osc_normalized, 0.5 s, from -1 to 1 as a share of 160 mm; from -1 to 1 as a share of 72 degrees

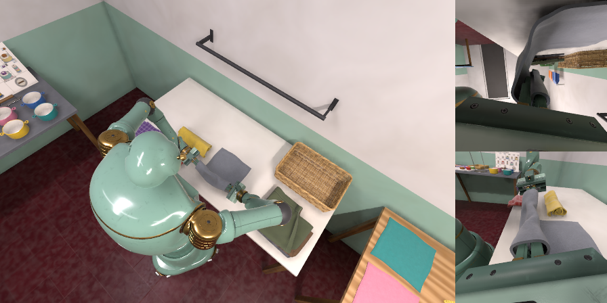R 345 -80 108, 0 95 -30, 95 9 30, 3. L 340 76 106, 1 -95 -30, 96 -8 28, 3. Base. Camera -58 -362 1288, 42 29 -86, 64 -76 6

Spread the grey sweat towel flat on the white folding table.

[-0.148, 0.003, -0.244, -0.046, 0.030, -0.008, 0.97, -0.149, -0.008, -0.246, 0.047, 0.029, 0.013, 1.00, 0.000, 0.000, 0.000]
